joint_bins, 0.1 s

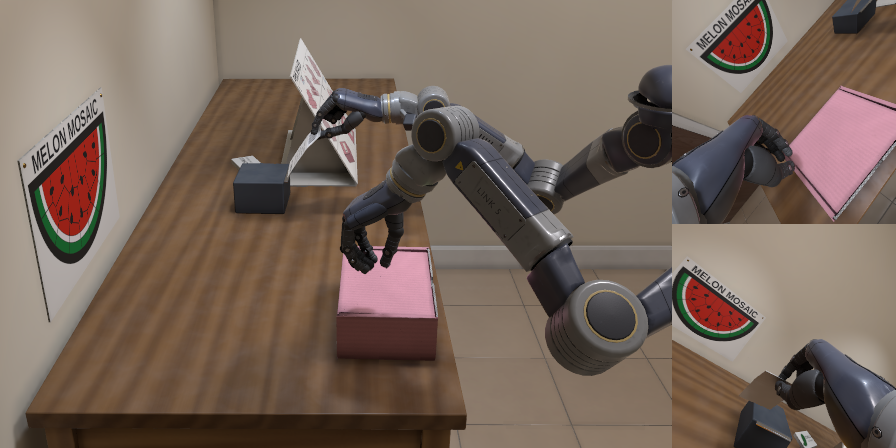R joints 52 56 -40 82 39 -38 0, 691 -406 979, 74 -4 -67, 67 -4 74, 0, tips 16 42 122, 17 53 123, 6 45 63, -10 43 56, -22 42 51. L joints 21 82 -52 76 60 -92 23, 591 77 943, -10 -4 -99, -93 36 8, 5, tips 15 -36 124, 21 -57 125, 4 -57 125, -13 -57 122, -27 -60 109. Torso joints 417. Base. Camera 643 1076 1464, 1 -91 -42, -100 -1 -1

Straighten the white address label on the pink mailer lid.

125 120 129 144 113 120 139 0 128 128 128 128 128 128 128 128 128 128 128 128 128 128 128 126 129 128 127 128 128 128 15 128 128 128 128 128 128 128 128 128 128 128 128 128 128 128 128 128 128 128
